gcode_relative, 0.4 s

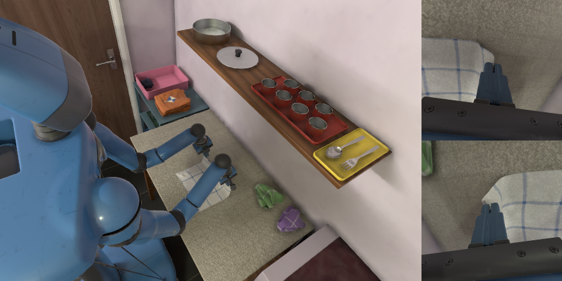R 596 -65 91, 27 0 -96, -96 -1 -27, 2. L 594 146 90, 27 0 -96, 96 1 27, 2. Base. Camera 106 -534 1147, 40 53 -75, 84 -53 7

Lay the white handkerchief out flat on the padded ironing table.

T1 G91 G1 X-38.0 Y-0.5 Z10.5 A0.3 B-6.8 C0.0 S0.6
T2 G91 G1 X-38.6 Y0.5 Z10.4 A0.1 B-6.8 C0.0 S1.8
